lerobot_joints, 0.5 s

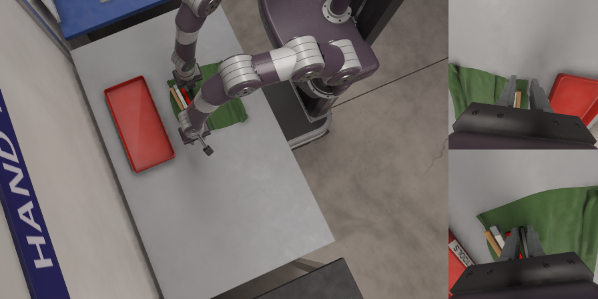R joints -18 56 24 86 1 13 -70, 435 -69 20, 0 1 -100, -100 6 0, 20. L joints -6 50 24 80 0 25 -85, 489 145 74, -1 0 -100, 100 0 -1, 30. Torso joints 795. Base. Camera 524 512 1462, -7 -21 -98, -92 39 -1
{"right_j1.pos": -17.7, "right_j2.pos": 56.0, "right_j3.pos": 24.3, "right_j4.pos": 86.2, "right_j5.pos": 0.9, "right_j6.pos": 13.1, "right_j7.pos": -69.6, "right_grip.pos": 21, "left_j1.pos": -5.8, "left_j2.pos": 50.4, "left_j3.pos": 24.2, "left_j4.pos": 80.4, "left_j5.pos": 0.2, "left_j6.pos": 25.4, "left_j7.pos": -84.5, "left_grip.pos": 32, "t1.pos": 795.1, "forward.pos": 0.0, "left.pos": 0.0, "turn_left.pos": 0.0}

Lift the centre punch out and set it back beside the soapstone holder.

{"right_j1.pos": -17.8, "right_j2.pos": 57.0, "right_j3.pos": 24.5, "right_j4.pos": 85.5, "right_j5.pos": 0.9, "right_j6.pos": 12.6, "right_j7.pos": -69.5, "right_grip.pos": 21, "left_j1.pos": -5.8, "left_j2.pos": 50.4, "left_j3.pos": 24.2, "left_j4.pos": 80.4, "left_j5.pos": 0.2, "left_j6.pos": 25.4, "left_j7.pos": -84.5, "left_grip.pos": 32, "t1.pos": 795.1, "forward.pos": -0.1, "left.pos": 0.0, "turn_left.pos": 0.0}
